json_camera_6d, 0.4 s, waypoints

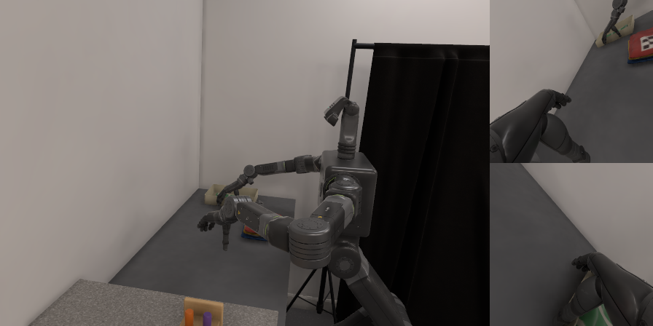R -89 233 1939, -13 96 25, -97 -7 -21, 96, tips 15 -12 123, 21 106 124, 4 106 125, -13 107 122, -28 104 102. L -99 260 1203, -18 89 41, 55 43 -71, 96, tips 15 12 123, 21 -105 124, 4 -106 125, -12 -106 122, -28 -104 102. Base. Camera 760, 6 -96 -26
{"right": {"position": [-0.089, 0.233, 1.939], "rotation": [0.188, 0.266, -0.946, -0.974, -0.072, -0.214], "gripper": 0.096, "thumb": [0.015, -0.012, 0.123], "index": [0.021, 0.106, 0.124], "middle": [0.004, 0.106, 0.125], "ring": [-0.013, 0.107, 0.122], "little": [-0.028, 0.104, 0.102]}, "left": {"position": [-0.099, 0.260, 1.203], "rotation": [0.814, -0.103, 0.571, 0.553, 0.435, -0.710], "gripper": 0.096, "thumb": [0.015, 0.012, 0.123], "index": [0.021, -0.105, 0.124], "middle": [0.004, -0.106, 0.125], "ring": [-0.012, -0.106, 0.122], "little": [-0.028, -0.104, 0.102]}, "base": [0.000, 0.000, 0.000]}

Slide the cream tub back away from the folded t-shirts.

{"right": {"position": [-0.090, 0.233, 1.933], "rotation": [0.185, 0.261, -0.947, -0.975, -0.072, -0.211], "gripper": 0.096, "thumb": [0.016, -0.012, 0.123], "index": [0.021, 0.106, 0.124], "middle": [0.004, 0.105, 0.125], "ring": [-0.013, 0.106, 0.122], "little": [-0.030, 0.108, 0.099]}, "left": {"position": [-0.099, 0.260, 1.203], "rotation": [0.814, -0.104, 0.571, 0.553, 0.435, -0.710], "gripper": 0.096, "thumb": [0.015, 0.012, 0.123], "index": [0.021, -0.105, 0.124], "middle": [0.004, -0.106, 0.125], "ring": [-0.012, -0.106, 0.122], "little": [-0.029, -0.104, 0.102]}, "base": [0.000, 0.000, 0.000]}
